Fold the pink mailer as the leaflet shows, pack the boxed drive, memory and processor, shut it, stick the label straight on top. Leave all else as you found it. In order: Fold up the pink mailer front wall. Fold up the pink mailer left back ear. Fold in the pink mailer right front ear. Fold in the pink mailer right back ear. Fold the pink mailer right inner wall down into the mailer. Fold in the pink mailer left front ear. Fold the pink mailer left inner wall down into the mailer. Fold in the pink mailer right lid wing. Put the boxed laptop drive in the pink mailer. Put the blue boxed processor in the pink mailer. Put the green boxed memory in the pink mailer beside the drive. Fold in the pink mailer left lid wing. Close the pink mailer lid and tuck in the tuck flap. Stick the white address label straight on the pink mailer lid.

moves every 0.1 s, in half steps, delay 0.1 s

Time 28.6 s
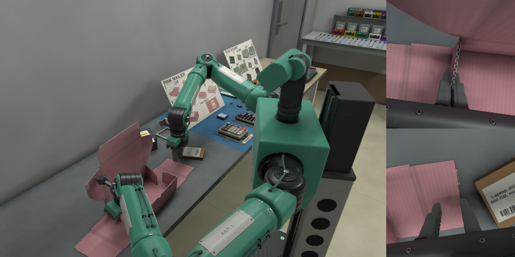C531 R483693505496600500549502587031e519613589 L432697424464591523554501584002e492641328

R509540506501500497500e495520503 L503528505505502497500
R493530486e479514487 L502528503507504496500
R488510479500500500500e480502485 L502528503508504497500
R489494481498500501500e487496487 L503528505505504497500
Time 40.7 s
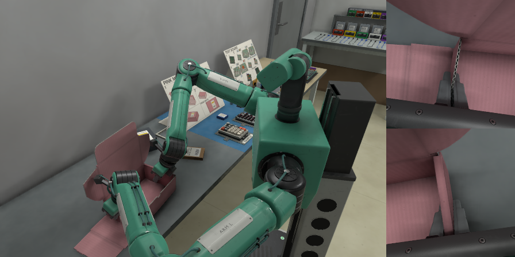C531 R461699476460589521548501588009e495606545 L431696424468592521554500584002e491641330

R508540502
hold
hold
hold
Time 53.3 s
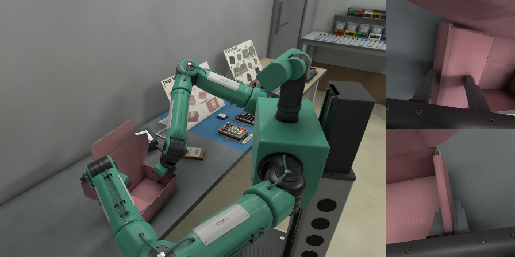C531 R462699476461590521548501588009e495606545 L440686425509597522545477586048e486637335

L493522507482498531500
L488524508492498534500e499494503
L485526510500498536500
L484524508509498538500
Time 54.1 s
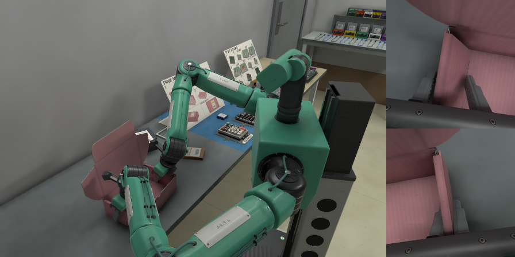C531 R462699476461590521548501588009e496606545 L434696427460590514547507588048e489638333

hold
hold
L499502498497500499461
L498502497
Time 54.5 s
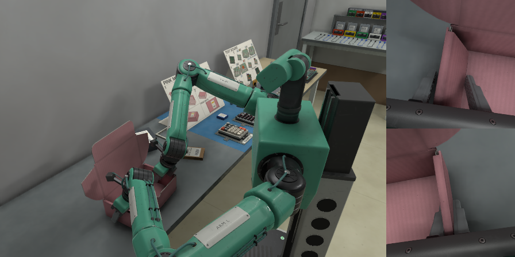C531 R462699476461590521548501588009e496606545 L434698426455588512546512588048e489639332

L498502497505500497500
L499504496511498495500
L504510507507498496500
L503504505505498497500
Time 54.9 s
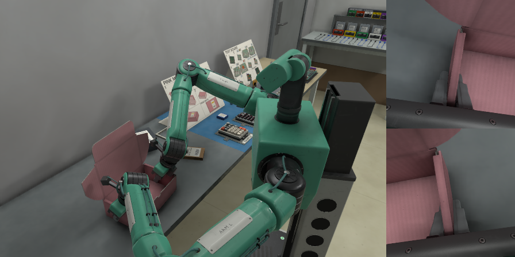C531 R462699476461590521548501588009e496606546 L433698424459589519547503588010e491640329

L503508505503498498500
L505514504
L505520504500500500497
L507524503500500500507
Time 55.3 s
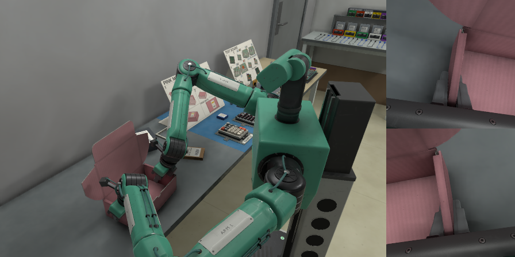C531 R462699476461590521548501588009e496606545 L433698425460589521547500588009e492640329

L507530503
L508536502
L508540502
L510542500e500510500
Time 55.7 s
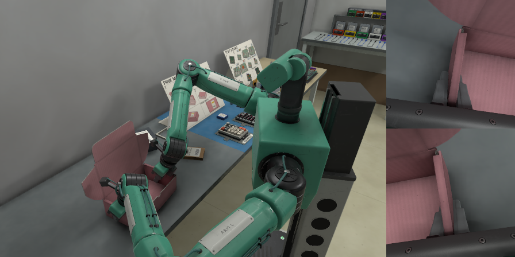C531 R462699476461590521548501588009e495607545 L433698425460589521547500588009e492641329

L510542500
hold
hold
R504510502501498502521 L510538500502498499492
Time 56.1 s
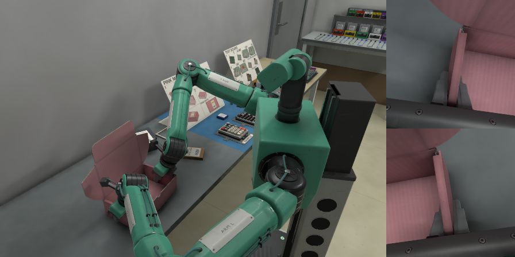C531 R462699476461590521548501588009e495607545 L433698425459589521547501588009e492640329

R506496501 L510536500
R506460501499498498500 L510532500500500500504
R506422498496498493500 L510530500
R509396496490500485500
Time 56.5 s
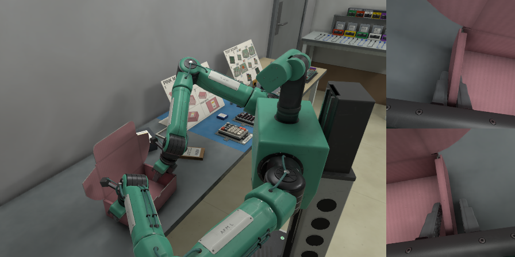C531 R463696476462590520548500588030e497605546 L433698425459589521547501588009e492640328

R515394504484500477500 L510528500
R527422547477498480500
R538456595467496486500e576514656
R541474617463496489500
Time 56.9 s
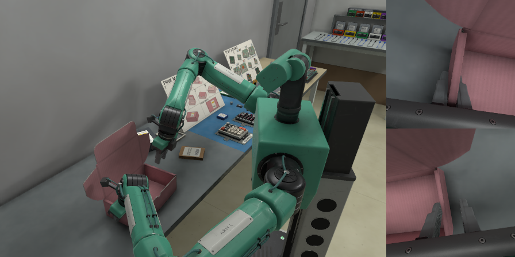C531 R466675480474596509547505588030e505599561 L433698425459589521547501588009e492640328

R526478610466498489500 L510528500501498497500
R479488579474498491500
R431496549484496491500
R408498535489496491500e488528501 L509528499
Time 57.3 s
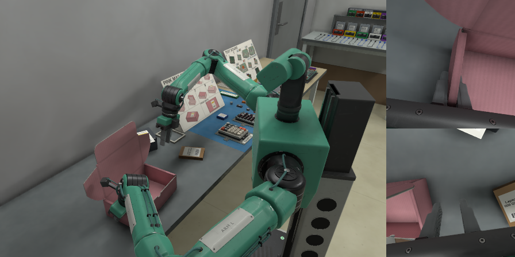C531 R467670504482597482546524586030e524608591 L433698425459589521547500588009e493640328

R411498529490498492500
R440498490
R473500453497500499500
R522498447495500503500
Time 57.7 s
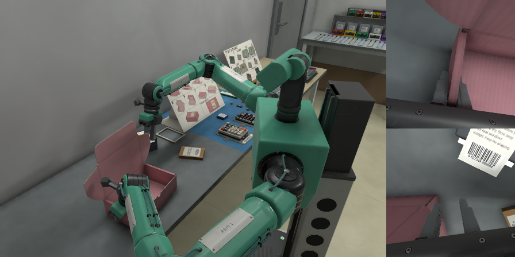C531 R452670505487596476545527585030e520613590 L433698425459589521546500589009e493640328

R557496459493500507500e514490510
R559496455499504513500e508480502
R542496440507506517500e487468473
R514494428515508522500e467452440
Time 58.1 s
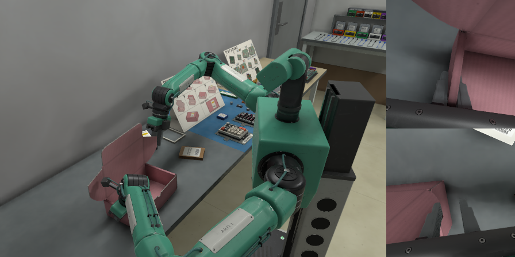C531 R461669495480595475545532583030e519610588 L433698425459588522547500588009e493640328

R490494427521510524500
R472492441525508522500
R464492461528506517500
R461494478529506514500
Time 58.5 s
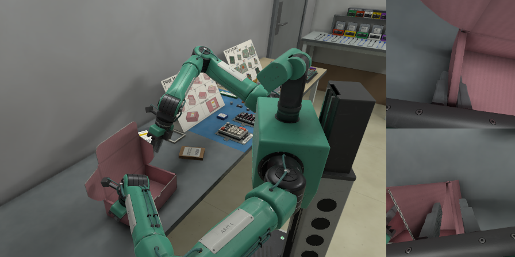C531 R459668482464593493546525586030e511599572 L433698425459589522547500588009e493640328

R455496487532506515500
R454498497532504515500
R455500501530502516500
R458504509524502515500
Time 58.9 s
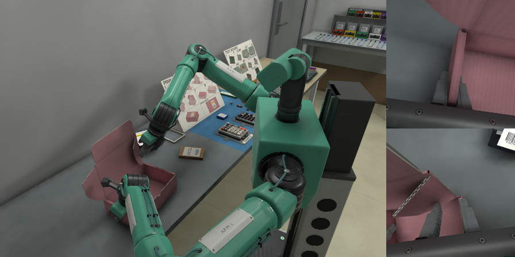C531 R450667480454588516547509588030e505593555 L433698425459589521546500589009e492640328

R460508512519502511500
R473506511512500507500
R494502502502498499500
R528496495487498487500
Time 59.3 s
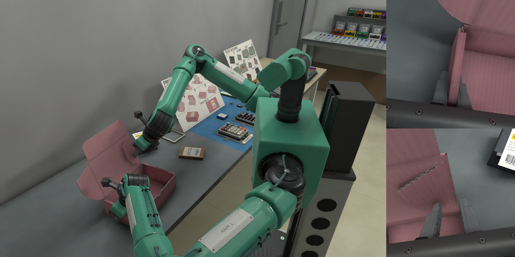C531 R443668481449582526547501588030e503591547 L433698425459589521546500589009e492640328

R560492496472500476500
R571492512464498469500e527520590
R566496533464496464500e534532605
R555500552470496467500e538540602
